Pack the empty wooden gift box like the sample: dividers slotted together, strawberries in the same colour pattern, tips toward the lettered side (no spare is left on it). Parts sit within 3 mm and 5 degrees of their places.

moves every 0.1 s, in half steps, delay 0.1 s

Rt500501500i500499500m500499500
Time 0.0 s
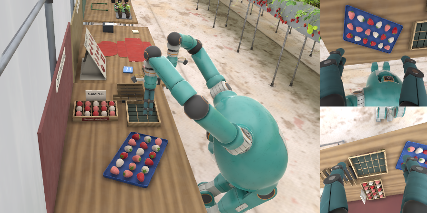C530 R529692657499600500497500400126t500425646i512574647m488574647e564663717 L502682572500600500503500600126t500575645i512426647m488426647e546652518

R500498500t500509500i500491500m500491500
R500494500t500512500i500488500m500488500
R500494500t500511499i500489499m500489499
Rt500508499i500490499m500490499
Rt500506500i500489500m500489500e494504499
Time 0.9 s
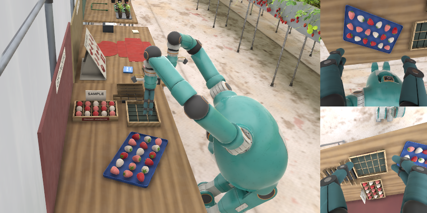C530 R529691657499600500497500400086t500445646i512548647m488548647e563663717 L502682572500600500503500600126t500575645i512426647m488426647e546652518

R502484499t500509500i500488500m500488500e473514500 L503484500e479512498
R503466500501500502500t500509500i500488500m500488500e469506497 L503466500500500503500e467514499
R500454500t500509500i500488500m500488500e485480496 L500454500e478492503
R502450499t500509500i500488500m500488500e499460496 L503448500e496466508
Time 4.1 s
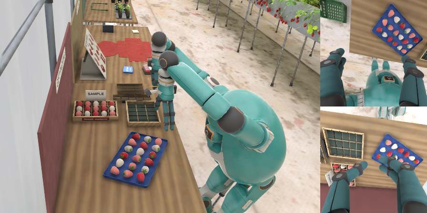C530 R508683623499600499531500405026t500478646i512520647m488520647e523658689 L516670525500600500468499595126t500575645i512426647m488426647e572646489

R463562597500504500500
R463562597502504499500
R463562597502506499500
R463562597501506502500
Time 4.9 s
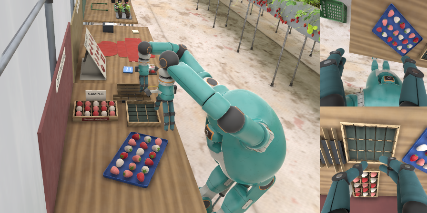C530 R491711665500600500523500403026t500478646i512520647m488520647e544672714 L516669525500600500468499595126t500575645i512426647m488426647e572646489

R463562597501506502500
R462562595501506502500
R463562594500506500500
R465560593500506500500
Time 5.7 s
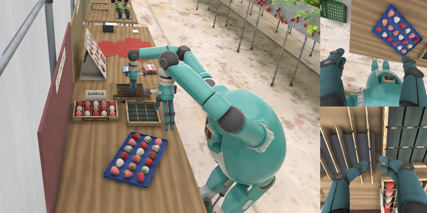C530 R476737704501600500516500401026t500478646i512520647m488520647e549674717 L516669525500600500468500595126t500575645i512426647m488426647e572646489

hold
hold
R506512501t500505500i500496500m500496500
R510524503t500506500i500495500m500495500
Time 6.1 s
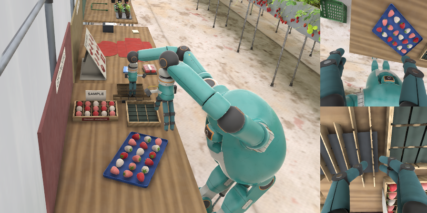C530 R475740705500600500515500401026t500478646i512520647m488520647e549674717 L516669525500600500468500595126t500575645i512426647m488426647e572646489

R511530505t500506500i500495500m500495500
R507528503t500506500i500495500m500495500
R506526501t500506500i500495500m500495500
R502520499t500506500i500495500m500495500
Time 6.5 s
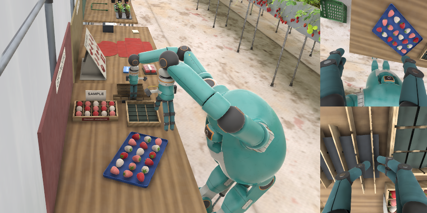C530 R477746706500600500515500401014t500485646i512515647m488515647e550674717 L516669525500600500468500595126t500575645i512426647m488426647e572646489

R500512500t500506500i500494500m500494500
Rt500506500i500494500m500494500
Ri500494500m500494500
Rt500504498i500497499m500497499
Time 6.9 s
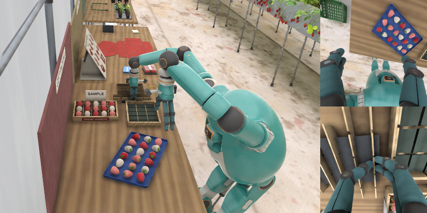C530 R477749706500600500515500401001t500491646i512509647m488509647e549675717 L516669525500600500468500595126t500575645i512426647m488426647e572646489

Rt500510494i500494496m500493496
R500498500t500515491i500489494m500489494
R500480500t500516491i500488494m500488494
R500460497500498500500t500515492
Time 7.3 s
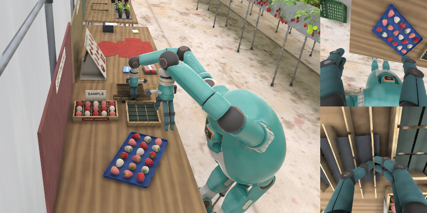C530 R477748706500600500515500401000t500493645i512508646m488508647e549674717 L516669525500600500468500595126t500575645i512426647m488426647e572646489

R500450490500488500500
R502450479500476500500
R507466461497456500500
R510484444496438498500
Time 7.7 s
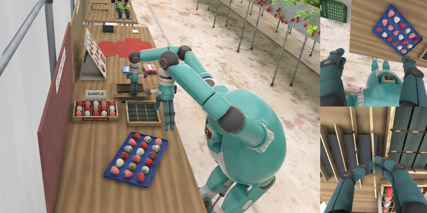C530 R477739704500600500524500403000t500493645i512508646m488508646e551674717 L516669525500600500468500595126t500575645i512426647m488426647e572646489

R509494435498428497500
R509498433498424497500
R509500433496426498500
R510500434496426498500
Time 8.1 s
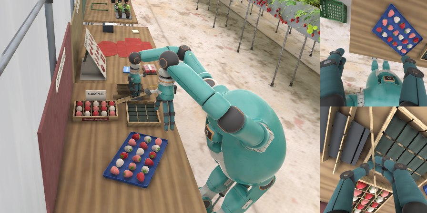C530 R480736690502600499569498428000t500493645i512508646m488508646e549673717 L516669525500600500468500595126t500575645i512426647m488426647e572646489

R512498433498426497500
R512498433498426497500
R509498435498430497500
R509500443498436497500
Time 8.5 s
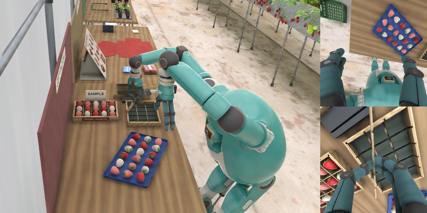C530 R482736676504600499597496476000t500493645i512508646m488508646e544674714 L516669525500600500468500595126t500575645i512426647m488426647e572646489

R506508459499454498500
R504514478499474498500
R501510492
R502504499500498500500
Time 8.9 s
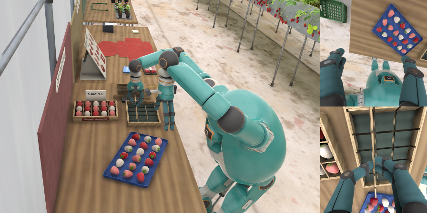C530 R484737666506600500599494512000t500493645i512508646m488508646e539675712 L516669525500600500468500595126t500575645i512426647m488426647e572646489

hold
hold
R498500501
hold
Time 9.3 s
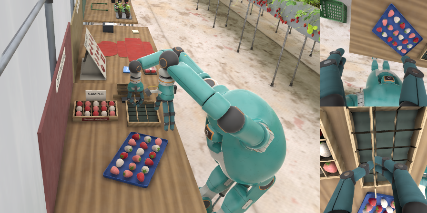C530 R484738666506600500599494513000t500493645i512508646m488508646e539675712 L516669525500600500468500595126t500575645i512426647m488426647e572646489

R503504500
R508510501500500497500
R511516502501500494500
R511518502501500494500
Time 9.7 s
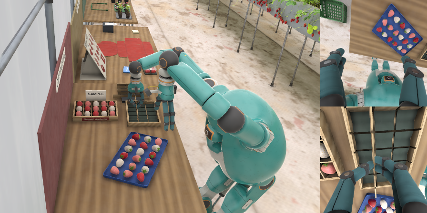C530 R485739667507600501599493513000t500493645i512508646m488508646e539675712 L516669525500600500468500595126t500575645i512426647m488426647e572646489

R508514501
R504510502
R501508502
R500508500
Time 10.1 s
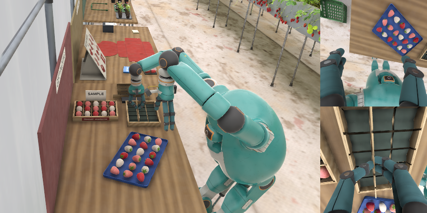C530 R486742667509600501599491513000t500493645i512508646m488508646e539676712 L516669525500600500468500595126t500575645i512426647m488426647e572646489

R500506500
hold
hold
hold
R500512500
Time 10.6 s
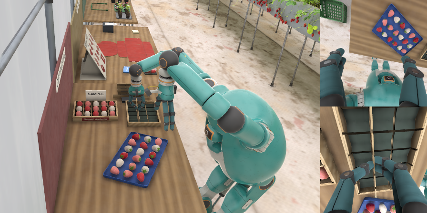C530 R486743667509600501599491513000t500493645i512508646m488508646e539676712 L516669525500600500468500595126t500575645i512426647m488426647e572646489

R500522500t500514493m500487494
R500526500
R500522500
R500512500
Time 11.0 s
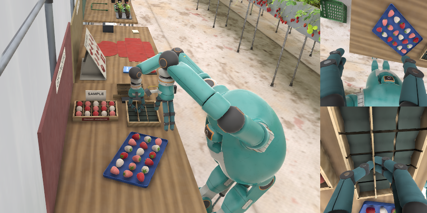C530 R486748667509600501599491513000t500493645i512508646m488508646e539676712 L516669525500600500468500595126t500575645i512426647m488426647e572646489

R500504500
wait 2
Rt500507497i500494497m500494497
Rt500501500i500499500m500499500
Rt500499500i500501500m500501500
Rt500497500i500503500m500503500
Rt500496500i500504500m500504500
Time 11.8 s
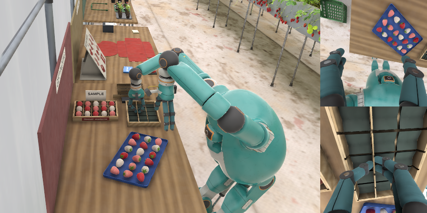C530 R486749667509600501599491513001t500491645i512509647m488509647e539677712 L516669525500600500468500595126t500575645i512426647m488426647e572646489

Rt500491500i500508500m500508500
Rt500489500i500510500m500510500
Rt500491500
hold
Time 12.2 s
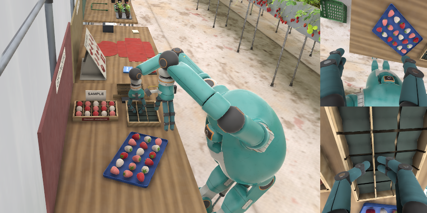C530 R486749667509600501599491513020t500481645i512518646m488518647e539677712 L516669525500600500468500595126t500575645i512426647m488426647e572646489

hold
R500488500
R500470500
R497456507500506500500
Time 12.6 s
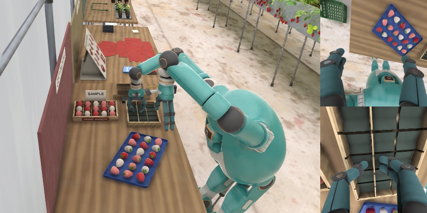C530 R486747667509600501599491513026t500478646i512521647m488521647e539677712 L516669525500600500468500595126t500575645i512426647m488426647e572646489

R495450518500516500500
R490458539501534502500
R486480564500556503500
R485494579501570504500
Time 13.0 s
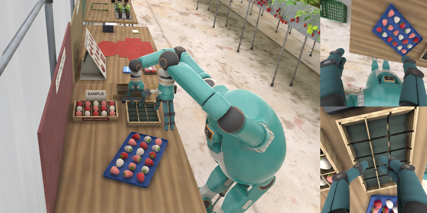C530 R485738673508600499599492494026t500478646i512521647m488521647e542675713 L516669525500600500468500595126t500575645i512426647m488426647e572646489

R484500585503574505500
R482502583503576505500
R481502581503576505500
R484502582505576504500
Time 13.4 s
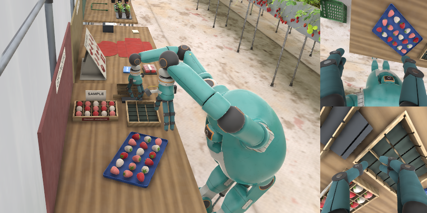C530 R481738691504600497580495441026t500478646i512521647m488521647e549673716 L516669525500600500468499595126t500575645i512426647m488426647e572646489

R484502582505574504500
R483502580505572504500
R484502575504568502500
R487508558504554502500
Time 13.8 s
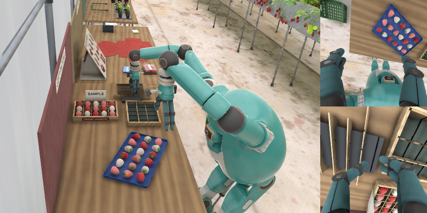C530 R477738709500600498536498407026t500478646i512521647m488521647e551672717 L516669525500600500468500595126t500575645i512426647m488426647e572646489

R492518535503532500500
R498520514503514500500
R499510506
hold
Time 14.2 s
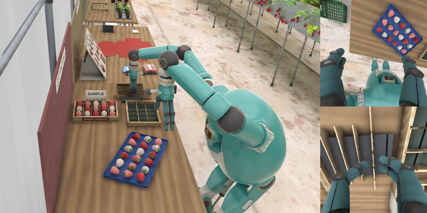C530 R475741716500600500515500401026t500478646i512521647m488521647e550673717 L516669525500600500468500595126t500575645i512426647m488426647e572646489

R500500500
hold
R500508500t500505500i500495500m500495500
R500524500
R500532500t500505500i500495500m500495500
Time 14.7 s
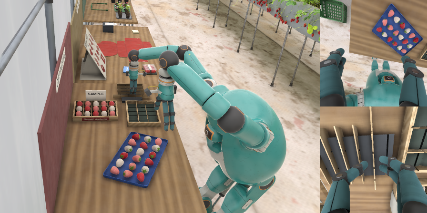C530 R475742716500600500516500401024t500479646i512520647m488520647e550673717 L516669525500600500468500595126t500575645i512426647m488426647e572646489

R502532499t500505500i500495500m500495500
R502522499t500505500i500495500m500495500
R500510500t500505500i500495500m500495500
Rt500505500i500495500m500495500
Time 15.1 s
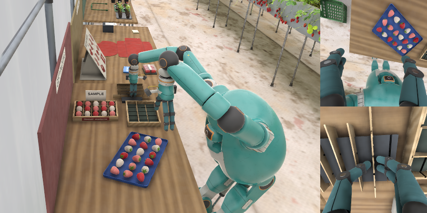C530 R476748716500600500516500401011t500486646i512513647m488513647e549674717 L516669525500600500468500595126t500575645i512426647m488426647e572646489

Rt500505500i500495500m500495500
Rt500505500i500495500m500494500
Rt500501500i500495500m500495500
Rt500506497i500496498m500496498
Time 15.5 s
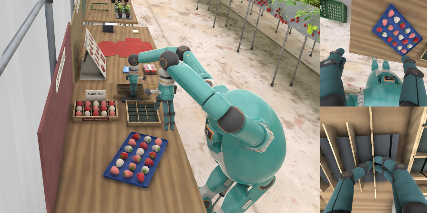C530 R475749716500600500516500401001t500491646i512509647m488508647e549674717 L516669525500600500468500595126t500575645i512426647m488426647e572646489

Rt500512493i500492495m500492495
R500490500t500517491i500489494m500489494
R500470500t500515492
R503454493500494500500m500488495
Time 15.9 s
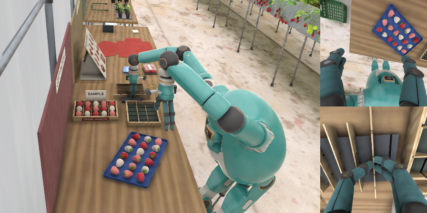C530 R476748716500600500516500401000t500492645i512507646m488507646e549674717 L516669525500600500468500595126t500575645i512426647m488426647e572646489

R507448483499484498500
R516458464499468498500e516498506
R528478442496446498500
R533494425496430498500
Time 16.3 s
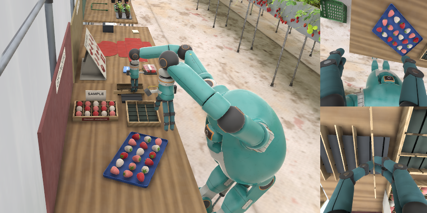C530 R477738712500600500528500404000t500493645i512507646m488507646e552672717 L516669525500600500468500595126t500575645i512426647m488426647e572646489

R535500422496426498500
R537502420495424496500
R537500420497424495500
R537502420497426495500
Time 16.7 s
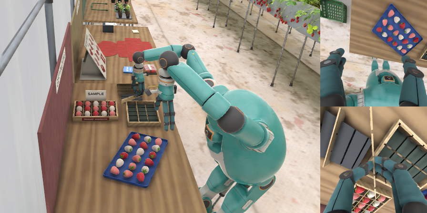C530 R485737695502600498575497434000t500493645i512507646m488507646e555671718 L516669525500600500468500595126t500575645i512426647m488426647e572646489

R536502419497426495500
R535502422498428494500
R534500427498432494500
R528506442498446497500
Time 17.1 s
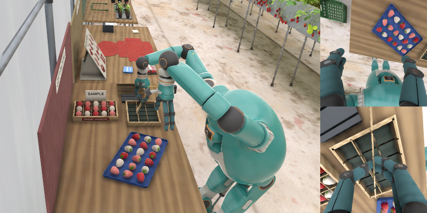C530 R494737678507600500598493484000t500493645i512507646m488507646e553672717 L516669525500600500468500595126t500575645i512426647m488426647e572646489

R516512464499466498500
R507512483499484498500
R504506495499494498500
hold
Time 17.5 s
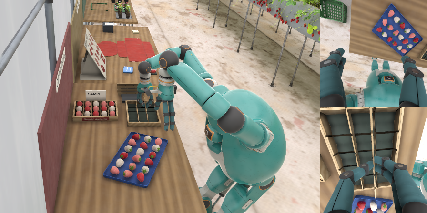C530 R498739669508600501599492513000t500493645i512507646m488507646e550672716 L516669525500600500468500595126t500575645i512426647m488426647e572646489

hold
R498500501
R503504500
R511510502500500497500
R514514502499500496500
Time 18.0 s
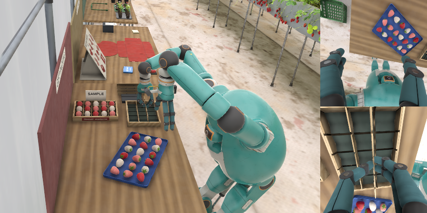C530 R498740669509600501599491514000t500493645i512507646m488507646e550672716 L516669525500600500468500595126t500575645i512426647m488426647e572646489

R510514503
R504510502
R501508502
R500508500
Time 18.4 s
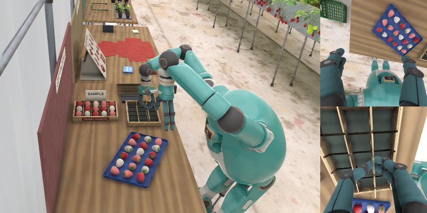C530 R501743669511599501598489514000t500493645i512507646m488507646e550672717 L516669525500600500468500595126t500575645i512426647m488426647e572646489

hold
hold
hold
R500510500
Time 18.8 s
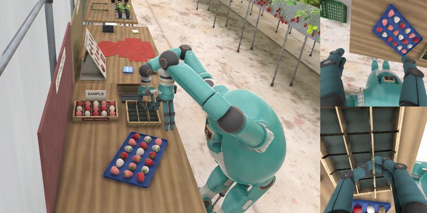C530 R501744669511599501598489514000t500493645i512507646m488507646e550672717 L516669525500600500468500595126t500575645i512426647m488426647e572646489

R500522500
R500526500
R500522500
R500512500
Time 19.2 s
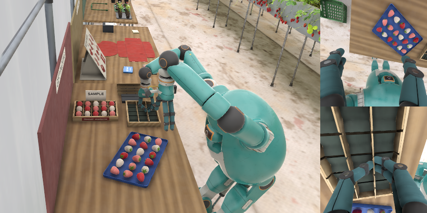C530 R500748669511599501598489514000t500493645i512507646m488507646e549673717 L516669525500600500468500595126t500575645i512426647m488426647e572646489

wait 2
Rt500510495i500491496m500491495
Rt500504499i500497499m500497499
Rt500499500i500501500m500501500
Rt500498500i500502500m500502500
Rt500497500i500503500m500503500
Rt500496500i500504500m500504500
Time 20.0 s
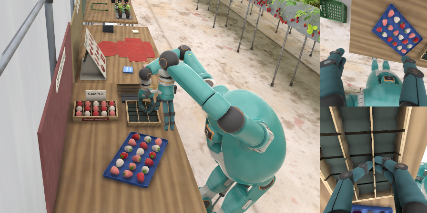C530 R500749669511599501598489514002t500490645i512509646m488509647e549673716 L516669525500600500468500595126t500575645i512426647m488426647e572646489

Rt500489500i500511500m500511500
Rt500490500
hold
Rt500497500
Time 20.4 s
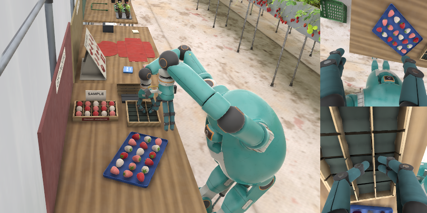C530 R500749669511599501598489514022t500480645i512519646m488519647e549673716 L516669525500600500468500595126t500575645i512426647m488426647e572646489

R500496500
R500480500t500499500
R500460503500502500500
R498450514500510500500
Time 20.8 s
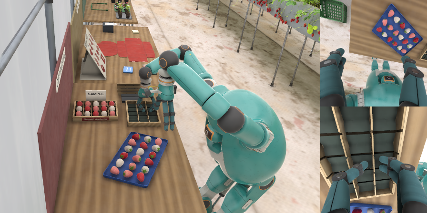C530 R500746669511599501599489514025t500478645i512521646m488521647e550673717 L516669525500600500468500595126t500575645i512426647m488426647e572646489

R493452532498524501500e526498509
R486470561500546503500
R481488584501564504500
R481498599503574505500
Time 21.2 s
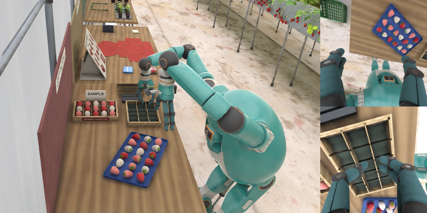C530 R498738679509600498599491488026t500478645i512521646m488521647e556672718 L516669525500600500468499595126t500575645i512426647m488426647e572646489

R479502603503576505500
R479502603505576504500
R478502601505576504500e515500504
R478502601506576505500
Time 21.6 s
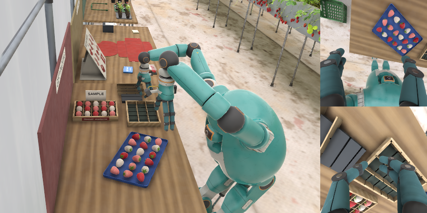C530 R493738701504600496576494435026t500478645i512521646m488521647e563669720 L516669525500600500468499595126t500575645i512426647m488426647e572646489

R477502599508576504500
R479502593507572503500
R483504580506562501500
R489514554503542500500
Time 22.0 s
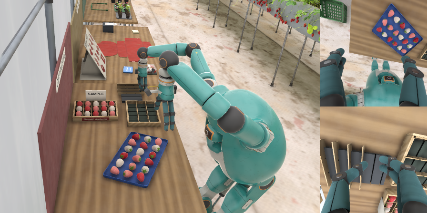C530 R488738722500600499530499405026t500478645i512521646m488521647e563669720 L516669525500600500468500595126t500575645i512426647m488426647e572646489

R493520529503520500500
R497516510503508500500
hold
hold
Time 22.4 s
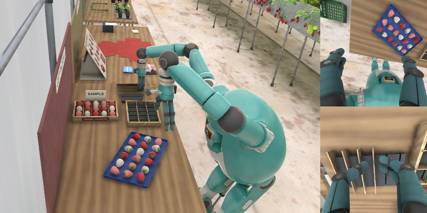C530 R487742728501600500515500401026t500478645i512521646m488521647e560670719 L516669525500600500468500595126t500575645i512426647m488426647e572646489

R500498500
hold
hold
R500516500t500504500i500495500m500495500
R500532500500498500500
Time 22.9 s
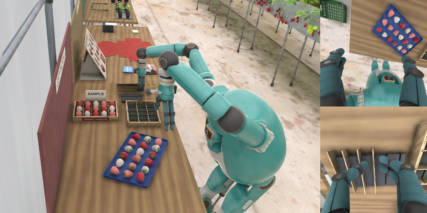C530 R487742728500600500515500401026t500478645i512521646m488520647e560670719 L516669525500600500468500595126t500575645i512426647m488426647e572646489

R500534500t500504500i500495500m500495500
R500528500t500504500i500495500m500495500
R501516502t500504500i500495500m500495500
Rt500504500i500495500m500495500
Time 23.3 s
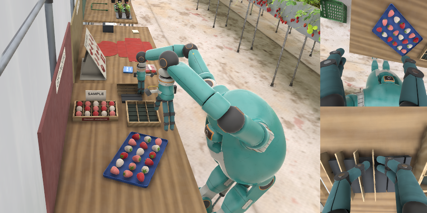C530 R487749728500600500516500401014t500484645i512514647m488514647e559671719 L516669525500600500468500595126t500575645i512426647m488426647e572646489

R500500500t500504500i500495500m500495500
Rt500504500i500495500m500495500
Rt500504500i500495500m500495500
Rt500504500i500495500m500495500
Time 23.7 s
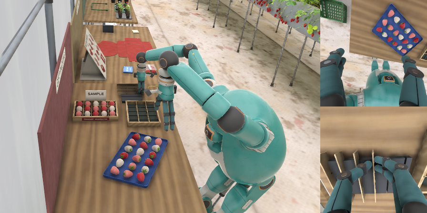C530 R487749728500600500516500401003t500488645i512508647m488508647e559671719 L516669525500600500468500595126t500575645i512426647m488426647e572646489

Rt500500501i500499500m500499500
R500496500t500505498i500496498m500495498
R500482500t500511494i500491495m500491495
R500464497t500516492i500488494m500488494
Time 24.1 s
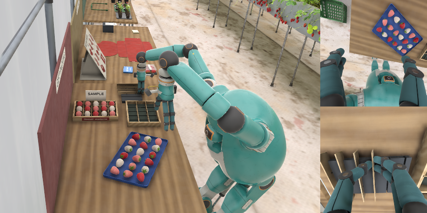C530 R487748728500600500516500401000t500490646i512507647m488507647e559671719 L516669525500600500468500595126t500575645i512426647m488426647e572646489

R505452489498500501500
R512452472m500488494
R526468443494502499500e533496506
R539484416492502499500
